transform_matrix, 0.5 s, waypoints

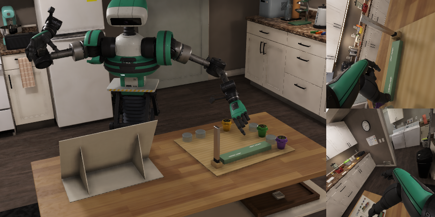R 557 -233 542, 68 51 -53, 59 -80 -2, 96, tips 15 -12 123, 21 106 124, 4 106 125, -13 107 122, -28 104 102. L 397 647 115, 1 46 -89, -100 1 -1, 50, tips 15 -2 124, 15 -91 125, 6 -44 74, -10 -40 66, -22 -39 60. Base. Camera 2175 525 983, -91 -14 -39, -13 99 -4
right matrix: 0.437 0.594 0.676 0.557 0.300 -0.804 0.513 -0.233 0.848 -0.021 -0.530 0.542; gripper: 0.096; thumb: 0.015 -0.012 0.123; index: 0.021 0.106 0.124; middle: 0.004 0.106 0.125; ring: -0.013 0.107 0.122; little: -0.028 0.104 0.102
left matrix: -0.005 -1.000 0.013 0.397 -0.889 0.010 0.458 0.647 -0.458 -0.010 -0.889 0.115; gripper: 0.050; thumb: 0.015 -0.002 0.124; index: 0.015 -0.091 0.125; middle: 0.006 -0.044 0.074; ring: -0.010 -0.040 0.066; little: -0.022 -0.039 0.060
base: 0.000 0.000 0.000

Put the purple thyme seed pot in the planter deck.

right matrix: 0.437 0.594 0.676 0.557 0.300 -0.804 0.513 -0.233 0.848 -0.022 -0.530 0.541
left matrix: 0.333 -0.930 -0.158 0.390 -0.819 -0.368 0.441 0.829 -0.468 -0.018 -0.884 0.101; ring: -0.010 -0.040 0.065; little: -0.021 -0.039 0.060
